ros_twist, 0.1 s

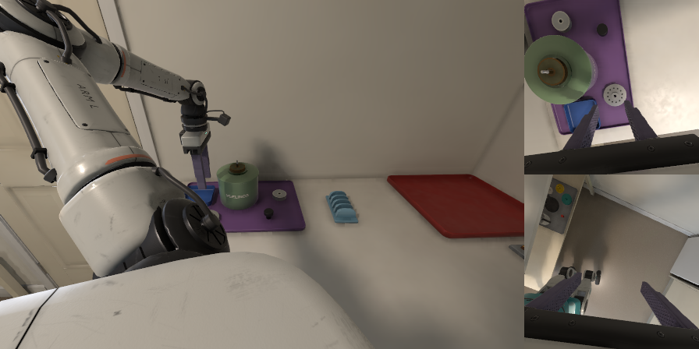R 372 -334 401, 0 0 -100, 0 -100 0, 128. L 84 685 164, 0 0 -100, -27 -96 0, 55. Base. Head 73 30. Camera 95 86 514, 25 83 -50, 96 -28 0

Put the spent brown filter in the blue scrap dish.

right_twist: {linear: {x: 0.000, y: 0.000, z: 0.000}, angular: {x: 0.00, y: 0.00, z: 0.00}}
right_gripper: {position: 0.128}
left_twist: {linear: {x: 0.143, y: 0.096, z: 0.107}, angular: {x: 0.00, y: 0.00, z: 0.00}}
left_gripper: {position: 0.076}
cmd_vel: {linear: {x: 0.000, y: 0.000}, angular: {z: 0.00}}
head: {pan: 0.00, tilt: 0.00}
